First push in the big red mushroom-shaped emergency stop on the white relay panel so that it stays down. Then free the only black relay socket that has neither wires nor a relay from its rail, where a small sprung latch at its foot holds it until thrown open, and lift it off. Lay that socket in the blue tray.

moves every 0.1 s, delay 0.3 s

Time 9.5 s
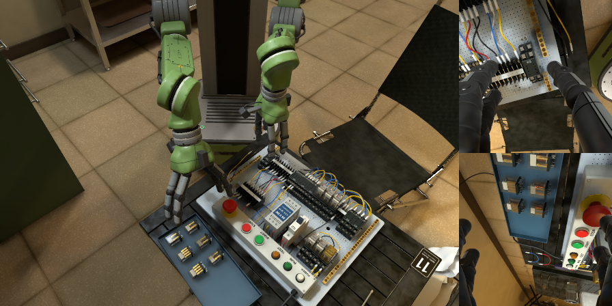C550 R482660349514588454573522564126t518426647i518574647m482574647r482426647e461603455 L525665405500600500459500591027t518503654i518460657m482460657r482540657e538622478

Lt493499497i500529488m500508490r500492490
Lt487513501i500526471m500509472r500491472
Lt486518501i500517459m500497459r500503459
Lt490517501i500511462m500495463r500505463
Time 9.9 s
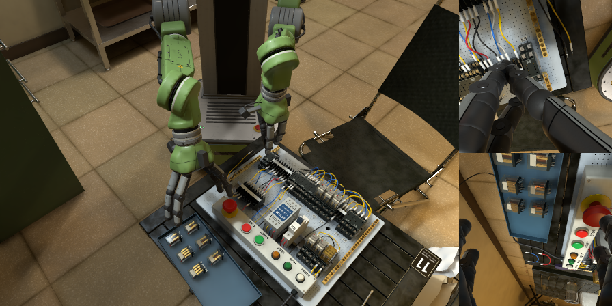C550 R482661349514588454573522564126t518426647i518574647m482574647r482426647e461603455 L525665405500600500459500591000t518477644i518467658m482489655r482511655e538622478

Lt495512500
Lt497507500i500497490m500496495r500504495
Lt498502500i500499494m500498497r500502497
hold
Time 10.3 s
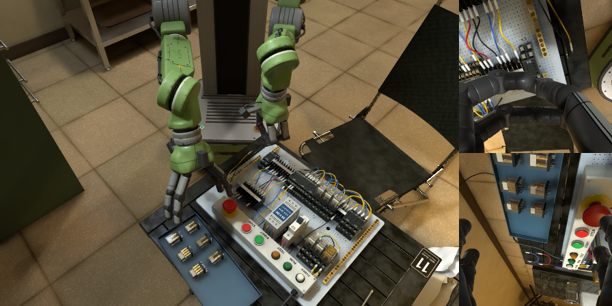C550 R482661349514588454573522564126t518426647i518574647m482574647r482426647e461603455 L525665405500600500459500591000t503495646i518490621m482492617r482508617e538622478

R499502501 Lt500500501i500500498
R497506501
R496510501 Lt500500501
R497514500 Lt500499500i500501499
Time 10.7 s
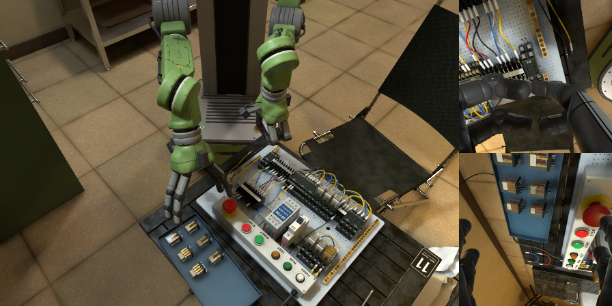C550 R482661349514588454573522564126t518426647i518574647m482574647r482426647e461603455 L525665405500600500459500591000t500501646i518488610m482489609r482511609e538622478

R498514501 Lt500499500
R499512501
R499509501499501500500
R500508501e500506500
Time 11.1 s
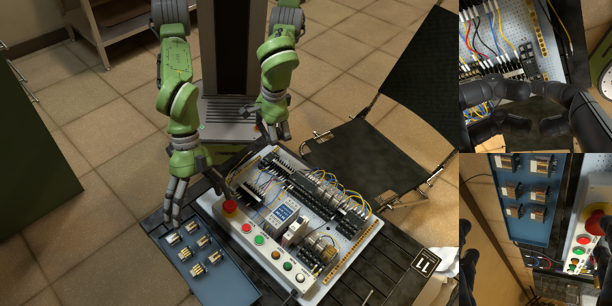C550 R481665349514588454573522564126t518426647i518574647m482574647r482426647e460604454 L525665405500600500459500591000t500501647i518488609m482489608r482511608e538622478

R500508502e500508500
R500507501
R500510502
R500512502
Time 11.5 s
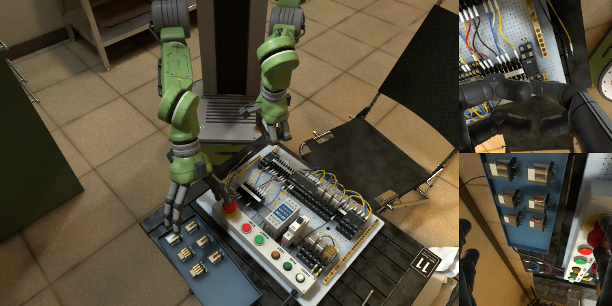C550 R481670349514587453574522564126t518426647i518574647m482574647r482426647e460606454 L525665405500600500459500591000t500500646i518489608m482489608r482511608e538622478

R500511502
hold
Rm500498501
Rm500498501 L500500500
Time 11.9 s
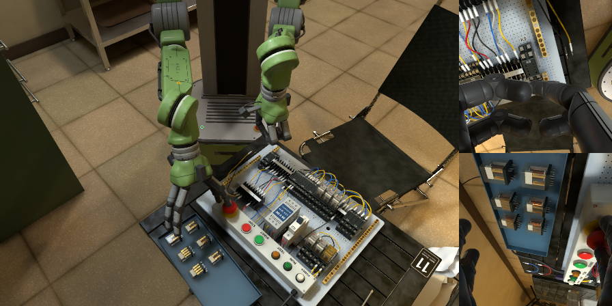C550 R481672349515587453574522564126t518426647i518574647m482575646r482426647e460607454 L525665405500600500459500591000t500500646i518489608m482489608r482511608e538622478

Rm500497501
R501498504501500503500 L501500501500503501500
R502487507503500504500 L503499503499507503500
R507475516505500504500m500498501 L506499505498511505500
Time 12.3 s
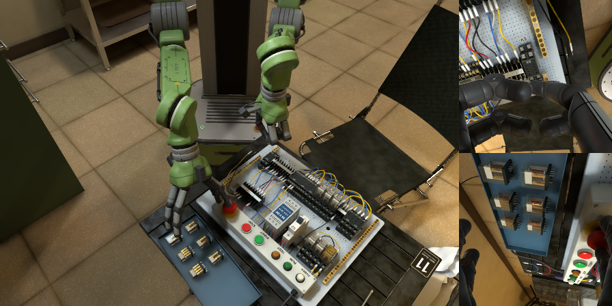C550 R481672349516587454574521564126t518426647i518574647m482575646r482426647e460607453 L525665405500600500459500591000t500500646i518489608m482489608r482511608e538622478

R513466527507500503500m500501500 L507499506497515506500
R518471538508500503500 L507499507496517506500
R520479542509500503500 L508499507496517506500
R521489545510500503500 L508500506497517506500
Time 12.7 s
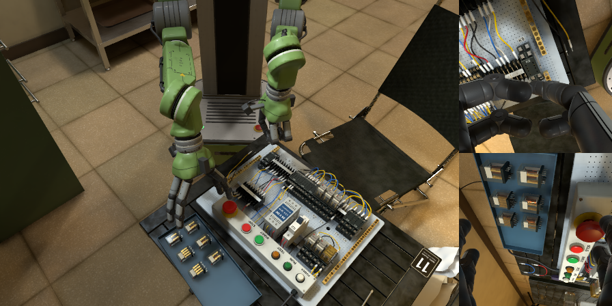C550 R483666353513590459573519565126t518426647i518574647m482573647r482426647e461606455 L526665406495600498470500595000t500500646i518489608m482489608r482511608e540624480

R522494546510500503500 L508501505497517506500
R522500546510500503500 L508501506497516506500
R522504546510500502500 L507501506497516506500
R521510546510500502500 L507502506497517506500
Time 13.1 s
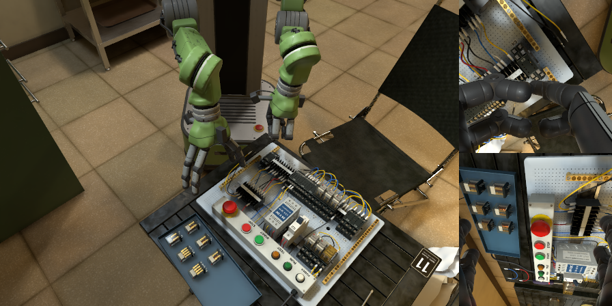C550 R491658372509595470573515567126t518426647i518574647m482574647r482426647e465608463 L529665408485599495495504600000t500500646i518489608m482489608r482511608e544627484

R521516544510500503500 L507503506497517506500
R519524540510499503500 L507503506497517506500
R517530536510499502500 L507503505497517506500
R512532527508500502500 L507503505497517506500
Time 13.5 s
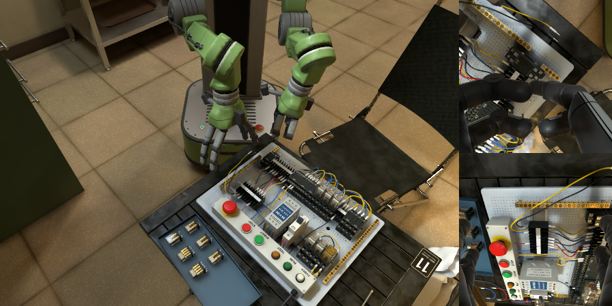C550 R500661391505598483573508568126t518426647i518574647m482574647r482426647e469612472 L532666410475597495519510598000t500500646i518489608m482489608r482511608e547629486

R507530517507500502500e503504501 L506504505497516506500e507505497
R504525509505500501500 L506505505497516506500e507503497
R502518504504500500500 L506505504497517506500e506499497
R500510502 L506505504497517507500
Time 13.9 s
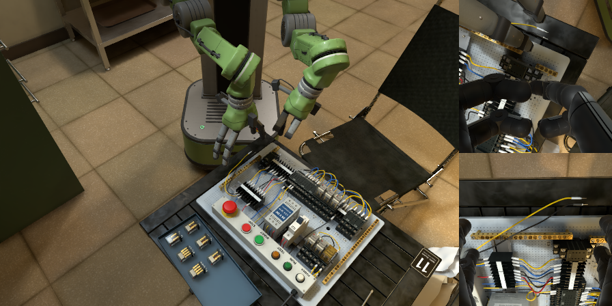C550 R506674405501600495572503569126t518426647i518574647m482574647r482426647e472616477 L535667412466594498542517589000t500500646i518489608m482489608r482511608e550631487

R499503501 L505506504497517506500
L504506504497517506500e505495494
Re500498499 L503506503497517506500e505493493
L503507502497516506500
